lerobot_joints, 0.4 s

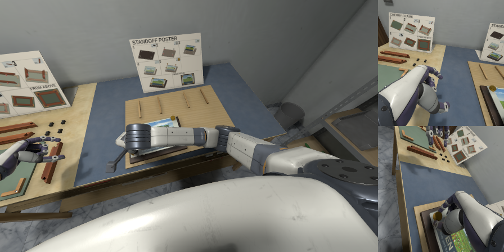R joints 44 3 -72 109 22 -86 40, 389 162 69, 0 1 -100, 70 71 0, 14, tips 16 26 125, 15 65 127, 7 44 69, -10 42 62, -22 41 56. L joints 29 111 -63 125 9 -5 136, 428 401 150, 28 -58 -77, -90 -44 0, 38, tips 11 -9 124, 21 -88 125, 5 -36 72, -9 -34 63, -20 -35 59. Torso joints 705. Base. Head -15 56. Camera 118 -18 584, 54 -14 -83, -26 -97 0
{"right_j1.pos": 44.0, "right_j2.pos": 2.6, "right_j3.pos": -72.3, "right_j4.pos": 109.4, "right_j5.pos": 22.4, "right_j6.pos": -86.0, "right_j7.pos": 39.9, "right_grip.pos": 15, "right_thumb_x.pos": 15.5, "right_thumb_y.pos": 25.7, "right_thumb_z.pos": 124.7, "right_index_x.pos": 15.1, "right_index_y.pos": 65.1, "right_index_z.pos": 126.5, "right_middle_x.pos": 6.7, "right_middle_y.pos": 44.3, "right_middle_z.pos": 69.4, "right_ring_x.pos": -9.8, "right_ring_y.pos": 42.0, "right_ring_z.pos": 61.9, "right_little_x.pos": -21.8, "right_little_y.pos": 41.0, "right_little_z.pos": 56.0, "left_j1.pos": 28.8, "left_j2.pos": 111.0, "left_j3.pos": -63.1, "left_j4.pos": 125.5, "left_j5.pos": 9.1, "left_j6.pos": -5.1, "left_j7.pos": 136.1, "left_grip.pos": 39, "left_thumb_x.pos": 11.2, "left_thumb_y.pos": -9.3, "left_thumb_z.pos": 124.0, "left_index_x.pos": 21.3, "left_index_y.pos": -88.0, "left_index_z.pos": 125.0, "left_middle_x.pos": 5.3, "left_middle_y.pos": -35.8, "left_middle_z.pos": 72.0, "left_ring_x.pos": -9.0, "left_ring_y.pos": -34.4, "left_ring_z.pos": 63.0, "left_little_x.pos": -20.3, "left_little_y.pos": -35.1, "left_little_z.pos": 58.7, "t1.pos": 705.2, "forward.pos": 0.0, "left.pos": 0.0, "turn_left.pos": 0.0, "pan.pos": -15.0, "tilt.pos": 56.1}

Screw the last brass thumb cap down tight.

{"right_j1.pos": 44.0, "right_j2.pos": 2.5, "right_j3.pos": -72.3, "right_j4.pos": 109.4, "right_j5.pos": 22.4, "right_j6.pos": -86.0, "right_j7.pos": 40.0, "right_grip.pos": 11, "right_thumb_x.pos": -0.4, "right_thumb_y.pos": 29.4, "right_thumb_z.pos": 124.4, "right_index_x.pos": 30.2, "right_index_y.pos": 61.0, "right_index_z.pos": 126.1, "right_middle_x.pos": 6.7, "right_middle_y.pos": 44.2, "right_middle_z.pos": 69.4, "right_ring_x.pos": -9.8, "right_ring_y.pos": 42.0, "right_ring_z.pos": 61.6, "right_little_x.pos": -21.4, "right_little_y.pos": 41.0, "right_little_z.pos": 55.3, "left_j1.pos": 28.8, "left_j2.pos": 111.0, "left_j3.pos": -63.1, "left_j4.pos": 125.5, "left_j5.pos": 9.1, "left_j6.pos": -5.1, "left_j7.pos": 136.1, "left_grip.pos": 39, "left_thumb_x.pos": 11.4, "left_thumb_y.pos": -9.3, "left_thumb_z.pos": 123.5, "left_index_x.pos": 21.7, "left_index_y.pos": -87.5, "left_index_z.pos": 125.4, "left_middle_x.pos": 5.4, "left_middle_y.pos": -35.6, "left_middle_z.pos": 72.4, "left_ring_x.pos": -9.1, "left_ring_y.pos": -33.9, "left_ring_z.pos": 63.8, "left_little_x.pos": -19.7, "left_little_y.pos": -35.2, "left_little_z.pos": 58.6, "t1.pos": 705.2, "forward.pos": 0.0, "left.pos": 0.2, "turn_left.pos": 0.0, "pan.pos": -15.0, "tilt.pos": 56.1}
